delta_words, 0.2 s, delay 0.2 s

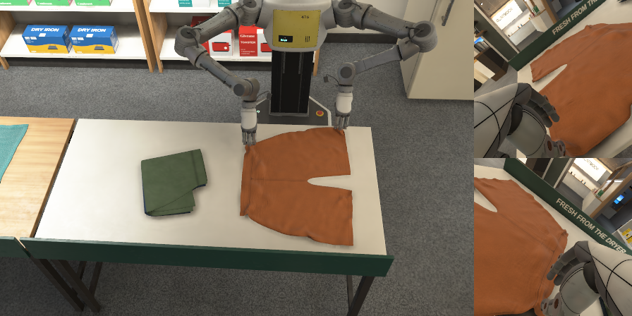R -2 1614 1346, 0 100 0, -8 0 -100, 31, tips 15 27 134, 25 75 135, 6 74 135, -11 75 131. L 382 1614 1424, 0 100 0, 11 0 99, 32, tips 15 -27 134, 25 -75 135, 6 -75 135, -11 -76 131. Base. Camera 1693, -3 79 61, 100 4 0

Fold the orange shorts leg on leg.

R right 19 down 42 away 4 tipaway 0 close 1t500500500i500500500m500500500r500500500 L left 23 down 41 away 2 ccw 2 close 1t499500500i501500500m500500500r500501500 B500500500
